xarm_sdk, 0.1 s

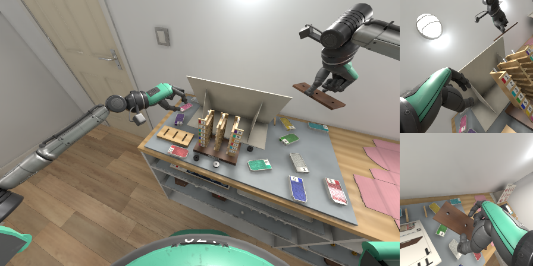R 516 -408 285, 1 1 -100, 32 -95 0, 31, tips 16 16 108, 16 79 108, 6 45 63, -10 42 56, -22 42 51. L 543 77 225, 39 -51 -76, -47 60 -64, 23, tips 15 -28 125, 24 -66 126, 7 -65 126, -10 -40 66, -21 -39 59. Base. Head 0 45. Camera 101 0 539, 67 0 -74, 0 -100 0
right.set_servo_cartesian([515.9, -407.6, 284.6, -179.9, -0.5, 18.7])
right.set_gripper_position(271)
right.move_thumb(16.5, 16.5, 107.8)
right.move_index(15.7, 78.8, 107.9)
right.move_middle(6.2, 45.4, 63.2)
right.move_ring(-9.9, 42.3, 56.5)
right.move_little(-21.7, 41.9, 50.8)
left.set_servo_cartesian([542.6, 76.8, 224.8, -139.9, -0.2, -142.3])
left.set_gripper_position(201)
left.move_thumb(15.2, -28.0, 124.7)
left.move_index(23.7, -65.9, 126.0)
left.move_middle(6.7, -65.5, 125.6)
left.move_ring(-9.6, -40.4, 65.9)
left.move_little(-21.1, -39.3, 59.3)
base.move(0.0, 0.0, 0.0)
head.move(0.0, 45.0)

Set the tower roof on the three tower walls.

right.set_servo_cartesian([489.2, -364.0, 299.1, -179.4, -0.1, 25.7])
right.set_gripper_position(138)
right.move_thumb(16.2, 27.2, 104.9)
right.move_index(17.0, 67.6, 104.0)
right.move_middle(6.3, 44.6, 63.9)
right.move_ring(-10.4, 41.7, 57.1)
right.move_little(-21.1, 41.1, 51.2)
left.set_servo_cartesian([547.1, 63.0, 217.3, -139.9, -0.1, -142.1])
left.set_gripper_position(205)
left.move_thumb(14.4, -27.6, 124.7)
left.move_index(23.5, -66.4, 126.0)
left.move_middle(6.6, -65.5, 125.6)
left.move_ring(-9.7, -40.1, 66.1)
left.move_little(-20.8, -39.3, 59.4)
